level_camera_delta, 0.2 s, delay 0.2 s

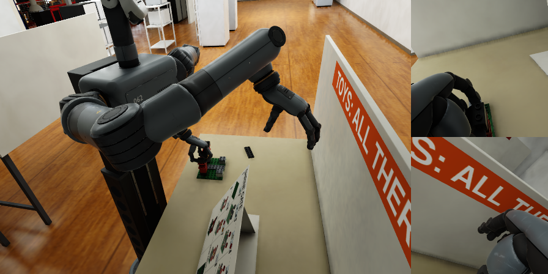R 185 369 553, 0 100 0, 85 0 -53, 96, tips 17 -13 122, 29 106 123, 6 107 125, -18 107 121. L -89 751 934, 1 93 -37, -100 0 -2, 13, tips 16 -27 106, 26 -67 109, 6 -45 64, -14 -43 56. Base. Camera 1606, -5 55 84, 100 9 0

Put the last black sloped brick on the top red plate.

R500500500 L500499501500500500503t500502500i500497500m500500500r500500500
